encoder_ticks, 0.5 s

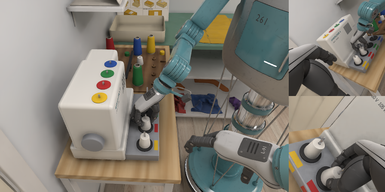R joints 37 9 -53 83 0 -78 60, 517 -60 79, 0 0 -100, 99 -14 0, 25, tips 14 27 124, 21 66 125, 4 68 125. L joints 46 51 -36 90 98 -67 -37, 496 237 254, -4 -27 -96, -52 83 -21, 96, tips 15 12 123, 21 -106 124, 4 -106 125. Torso joints 407. Base. Camera 722 368 624, -31 -68 -66, -91 42 0
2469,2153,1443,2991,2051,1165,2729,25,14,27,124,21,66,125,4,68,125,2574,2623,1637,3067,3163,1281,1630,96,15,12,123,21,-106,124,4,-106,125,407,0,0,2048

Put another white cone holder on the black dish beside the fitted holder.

2469,2155,1445,2999,2053,1158,2727,31,14,24,124,21,69,125,4,71,125,2574,2623,1637,3068,3163,1281,1630,96,15,12,123,21,-106,124,4,-106,125,407,0,0,2048
